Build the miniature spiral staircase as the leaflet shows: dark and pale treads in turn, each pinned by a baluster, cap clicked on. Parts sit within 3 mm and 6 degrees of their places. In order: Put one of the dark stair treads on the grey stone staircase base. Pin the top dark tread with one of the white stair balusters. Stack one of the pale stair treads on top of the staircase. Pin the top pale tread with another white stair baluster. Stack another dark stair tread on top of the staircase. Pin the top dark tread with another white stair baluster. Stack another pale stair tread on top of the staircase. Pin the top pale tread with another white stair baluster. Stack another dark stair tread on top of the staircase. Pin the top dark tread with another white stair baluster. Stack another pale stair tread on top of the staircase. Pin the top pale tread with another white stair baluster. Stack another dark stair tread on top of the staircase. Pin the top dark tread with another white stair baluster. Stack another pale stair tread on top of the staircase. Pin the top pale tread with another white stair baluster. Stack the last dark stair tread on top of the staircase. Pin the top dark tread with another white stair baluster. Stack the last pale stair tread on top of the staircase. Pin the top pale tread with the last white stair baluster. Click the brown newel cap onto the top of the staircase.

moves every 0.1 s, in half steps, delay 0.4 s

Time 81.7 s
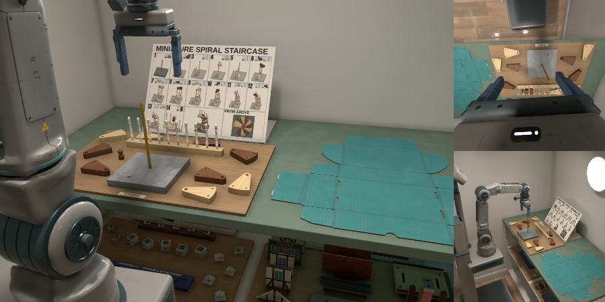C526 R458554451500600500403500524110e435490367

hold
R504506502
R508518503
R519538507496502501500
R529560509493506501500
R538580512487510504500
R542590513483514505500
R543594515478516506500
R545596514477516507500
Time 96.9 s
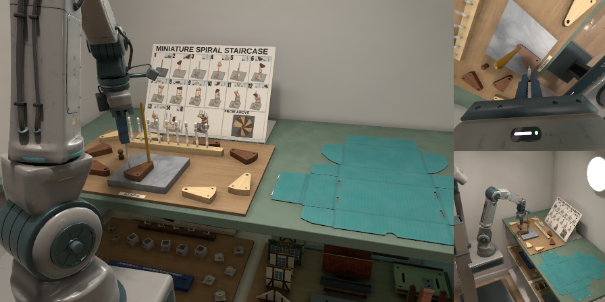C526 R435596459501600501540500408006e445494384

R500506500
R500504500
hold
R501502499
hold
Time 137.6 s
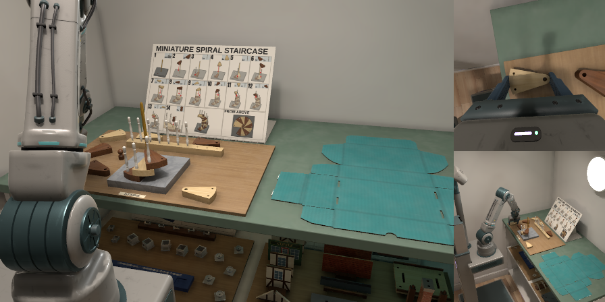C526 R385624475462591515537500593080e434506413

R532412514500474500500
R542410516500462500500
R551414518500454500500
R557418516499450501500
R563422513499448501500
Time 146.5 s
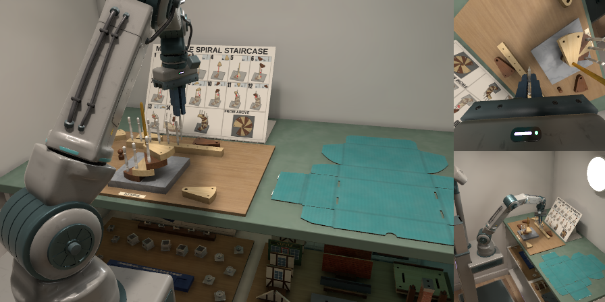C526 R465590490500600501432501427006e467508405

R486468431499458501500
R490486447499474501500
R490504466500488500500
R497520484
R499524496
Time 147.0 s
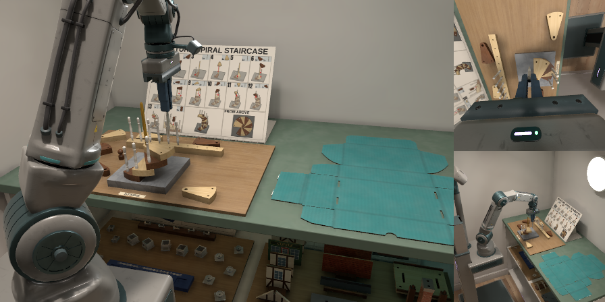C526 R461580470500600500477500403006e461498385

R500518500
hold
hold
hold
R496500493
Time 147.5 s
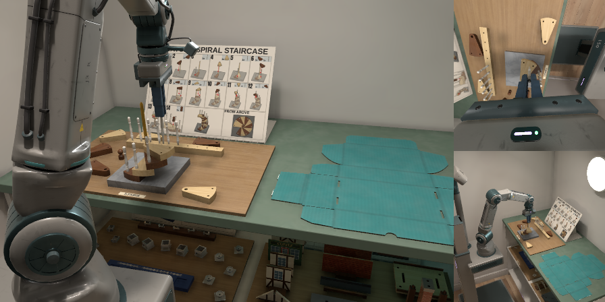C526 R459581461500600500489500401006e455494379

R495502486
R492504483
R495508488
R497508494
R499508499
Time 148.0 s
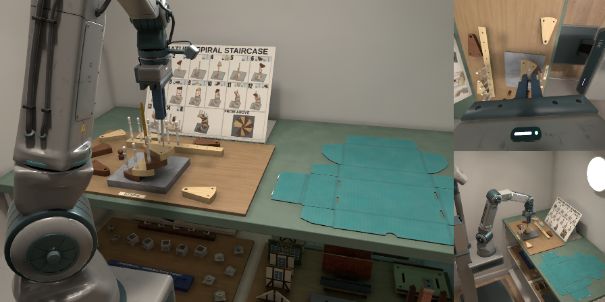C526 R459582461500600500489500401006e455494379

R500508500
R500508500
R501508499
hold
R500502500
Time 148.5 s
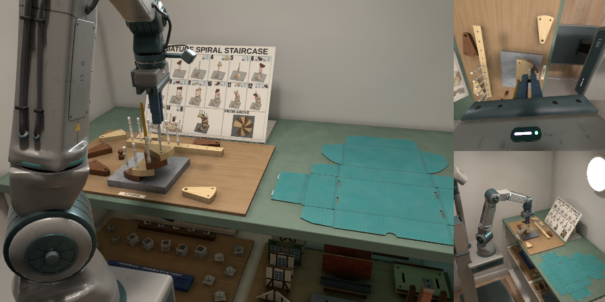C526 R457584458500600500489500401006e453493377

hold
hold
R501506501
R501512501
R500516500
R499514499
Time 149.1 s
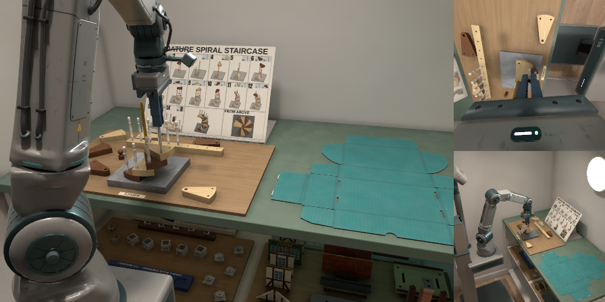C526 R457586458500600500489500401006e453494377

R500512500
R500510500
R500508500
R499506499
R500504500
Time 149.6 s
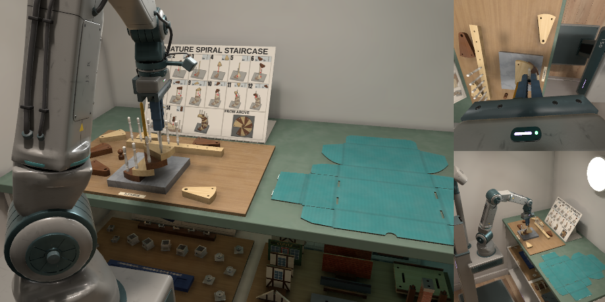C526 R458588458500600500489500401006e455494378

hold
hold
hold
R500500500500500500517
hold
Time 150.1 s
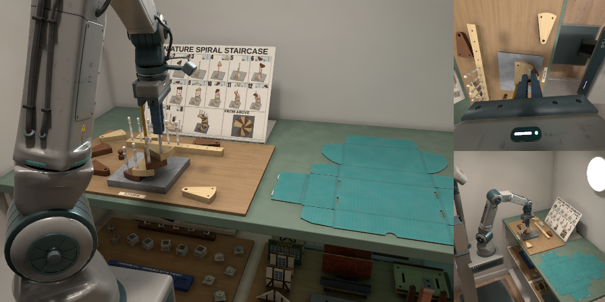C526 R457590458500600500489500401006e456495379

hold
hold
R500492500
R500480500
R496472498
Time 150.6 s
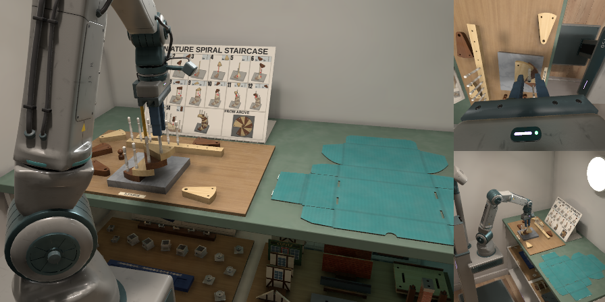C526 R457591459500600500489500401023e456495379

R487470498
R466480495500502497500
R441498494499506496500
R418516496499512493500
R406530504498520489500
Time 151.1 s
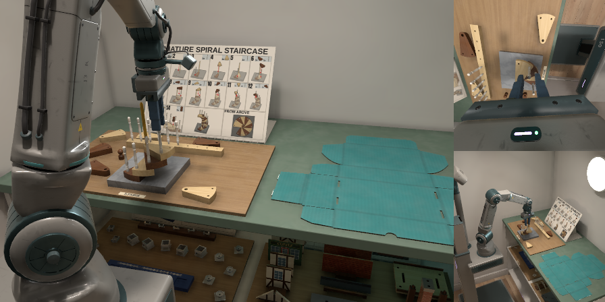C526 R457586458500600500489500401023e454494378

R402536511495524486500
R403542521494528484500
R409544531494530484509
R413546541495530483500
R418548550494530484524e487556623
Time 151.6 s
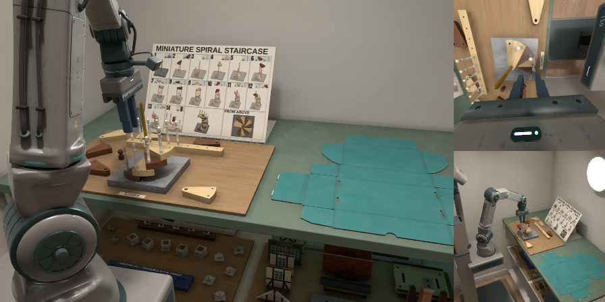C526 R439589458507600499478500402023e448493379

R426548559494530484500e475566625
R436546566491530484525
R442544574491530484500
R451544582492528485520
R460542587491528487500
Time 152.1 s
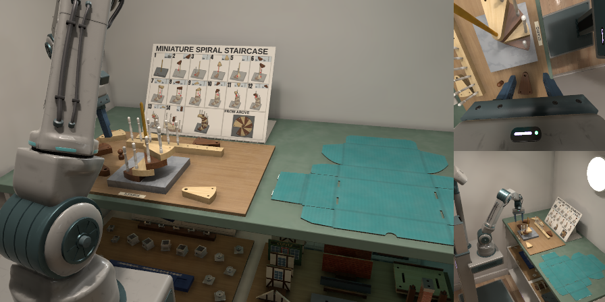C526 R416600469520597489454500411056e449503406

R470538589491524490500
R479534587493516493500
R488526573499510496500
R496516552
R500506530500500500503
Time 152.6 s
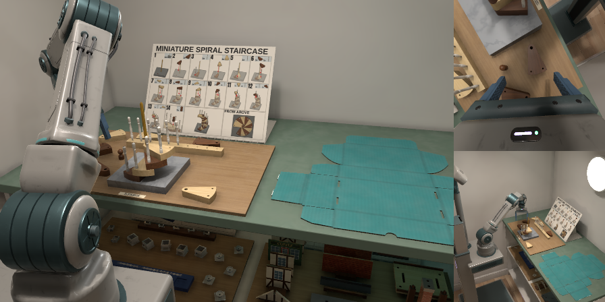C526 R404611489527593474432500427102e436525434

hold
R501500504
hold
hold
hold
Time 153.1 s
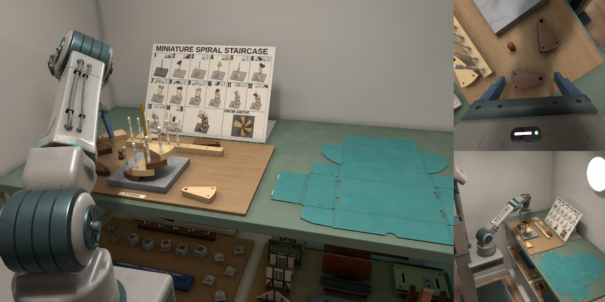C526 R401616504528591470427500431105e426544446

hold
R501510501
R503522503
R503532503
R503534500
R501526499
R500514500
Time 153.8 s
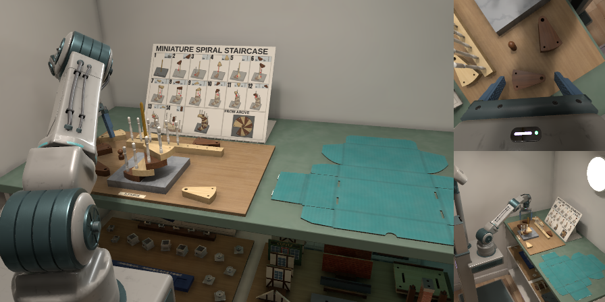C526 R401616504528591470428500431105e425545446

R500506500
R500502500
hold
R500500500500500500460
R500500500500500500460
